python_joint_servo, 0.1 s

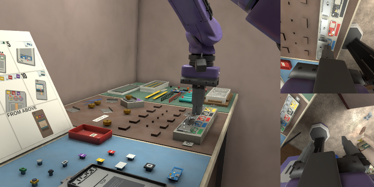R joints 151 68 69 122 1 -139 109, 338 -257 307, 0 0 -100, 0 -100 0, 94. L joints 130 27 48 117 -45 -69 31, 418 96 65, 0 0 -100, -83 -55 0, 0. Torso joints 687. Base. Camera -70 591 252, 83 -52 -21, -52 -85 3
right.servo_j([2.631, 1.181, 1.206, 2.127, 0.024, -2.425, 1.910])
right.gripper.move(0.094)
left.servo_j([2.274, 0.472, 0.834, 2.039, -0.779, -1.197, 0.543])
left.gripper.move(0.000)
torso.move(0.687)
base.move(0.000, 0.000, 0.000)

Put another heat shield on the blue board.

right.servo_j([2.631, 1.182, 1.206, 2.129, 0.023, -2.425, 1.911])
left.servo_j([2.263, 0.467, 0.832, 2.040, -0.791, -1.183, 0.548])
